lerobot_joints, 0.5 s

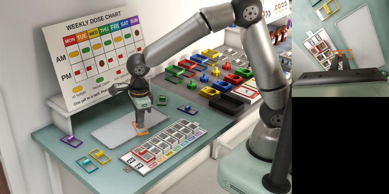R joints -33 18 18 105 -6 58 -12, 362 349 935, 0 0 -100, 90 -43 0, 11. Torso joints 421. Base. Camera -356 1006 1616, 62 -60 -51, -70 -72 -1
{"j1.pos": -32.8, "j2.pos": 18.5, "j3.pos": 17.5, "j4.pos": 105.0, "j5.pos": -6.4, "j6.pos": 57.5, "j7.pos": -11.7, "grip.pos": 10, "t1.pos": 420.9, "forward.pos": 0.0, "left.pos": 0.0, "turn_left.pos": 0.0}

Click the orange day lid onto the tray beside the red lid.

{"j1.pos": -34.9, "j2.pos": 16.2, "j3.pos": 24.1, "j4.pos": 113.1, "j5.pos": -8.5, "j6.pos": 52.3, "j7.pos": -26.8, "grip.pos": 7, "t1.pos": 420.9, "forward.pos": 0.0, "left.pos": 0.0, "turn_left.pos": 0.0}
